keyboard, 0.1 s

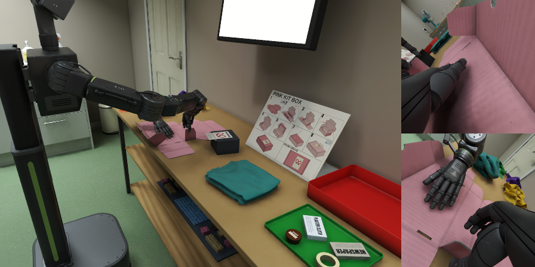R -70 544 1331, -4 100 -2, -37 0 93, 49, tips 13 7 105, 18 69 105, 4 69 105, -10 69 102, -23 71 92. L -221 647 1425, 12 98 -16, -55 20 81, 26, tips 47 -87 62, 23 -121 81, 4 -131 84, -15 -122 82, -34 -104 70. Base. Camera 1379, 0 40 92, 100 0 0

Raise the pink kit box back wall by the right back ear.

R> x2 index 0 2 0 L> x15
